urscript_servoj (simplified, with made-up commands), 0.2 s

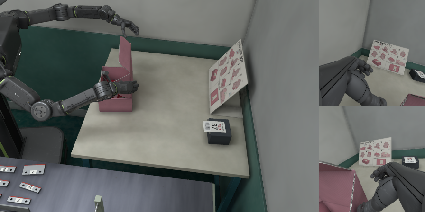R joints 55 32 -21 68 76 -59 28, 701 -216 1036, 13 81 -57, 99 -11 7, 64, tips 13 1 105, 18 78 105, 3 78 105, -10 78 103, -23 78 90. L joints 80 38 -67 69 75 -36 65, 743 161 1085, 31 -76 -57, -94 -33 -7, 63, tips 13 -1 105, 17 -77 105, 4 -77 105, -11 -78 102, -23 -79 90. Torso joints 692. Base. Camera 659 -1371 2045, 13 69 -71, 99 -13 6
right: servoj([0.9582, 0.5540, -0.3738, 1.1813, 1.3288, -1.0289, 0.4838])
right: rq_move(53)
right: set_thumb([0.013, 0.001, 0.105])
right: set_index([0.018, 0.078, 0.105])
right: set_middle([0.003, 0.078, 0.105])
right: set_ring([-0.010, 0.078, 0.103])
right: set_little([-0.023, 0.078, 0.090])
left: servoj([1.3899, 0.6650, -1.1736, 1.2025, 1.3060, -0.6327, 1.1407])
left: rq_move(54)
left: set_thumb([0.013, -0.001, 0.105])
left: set_index([0.017, -0.077, 0.105])
left: set_middle([0.004, -0.077, 0.105])
left: set_ring([-0.011, -0.078, 0.102])
left: set_little([-0.023, -0.079, 0.090])
set_torso([0.692])
set_base([0.000, 0.000, 0.0000])

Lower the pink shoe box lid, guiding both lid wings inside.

right: servoj([0.9570, 0.5527, -0.3738, 1.1791, 1.3284, -1.0264, 0.4816])
right: rq_move(51)
right: set_thumb([0.013, 0.001, 0.104])
right: set_index([0.017, 0.077, 0.105])
right: set_middle([0.003, 0.077, 0.105])
right: set_ring([-0.010, 0.077, 0.102])
right: set_little([-0.023, 0.079, 0.090])
left: servoj([1.3265, 0.6399, -1.2037, 1.1770, 1.3208, -0.5463, 1.0963])
left: set_thumb([0.013, -0.001, 0.104])
left: set_middle([0.004, -0.078, 0.105])
left: set_little([-0.024, -0.079, 0.090])
